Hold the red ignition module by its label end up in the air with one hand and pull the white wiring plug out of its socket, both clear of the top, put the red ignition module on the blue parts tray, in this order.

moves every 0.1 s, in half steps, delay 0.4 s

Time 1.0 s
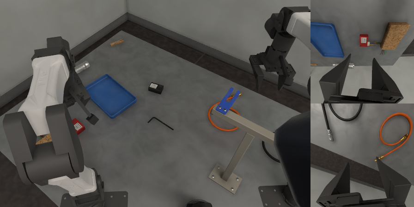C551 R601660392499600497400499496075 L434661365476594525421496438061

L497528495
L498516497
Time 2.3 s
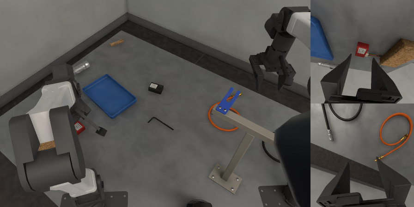C551 R601660392499600497400499496075 L433679365474593525427497432058

L503520500
hold
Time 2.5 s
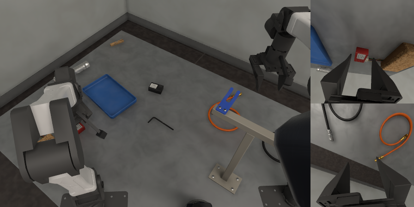C551 R601660392499600497400499496075 L433683365474594523426496433058

hold
L500506503499502498491
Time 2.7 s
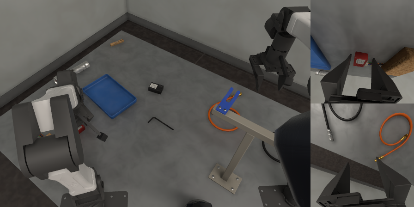C551 R601660392499600497400499496075 L433686365475594522425496434058

L497504507499502498460
L497502507498502501460
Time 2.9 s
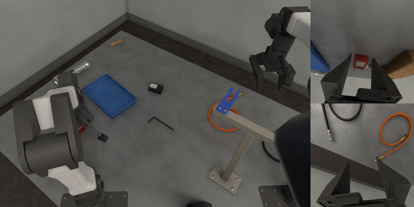C551 R601660392499600497400499496075 L433687365475594523425496434058

L498502504498502501490
L497502502500500500490
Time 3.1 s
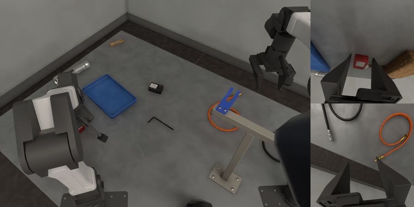C551 R601660392499600497400499496075 L433687365475594523425496434057

L498502504500500500490
L500502503
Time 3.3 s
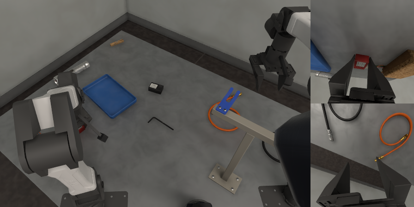C551 R601660392499600497400499496075 L433687366475594523425496434034

hold
hold
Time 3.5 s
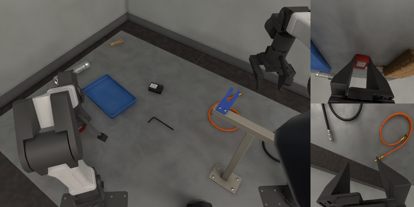C551 R601660392499600497400499496075 L433687366475594523425496434034

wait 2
L498496511
L498486518
L495474531
L494462541
L493456546
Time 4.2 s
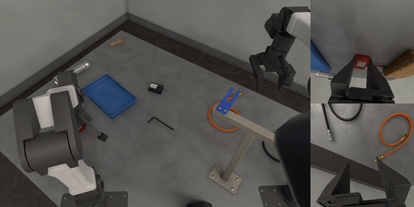C551 R601660392499600497400499496075 L433686366475594523425496434034

L495454545
L498462538
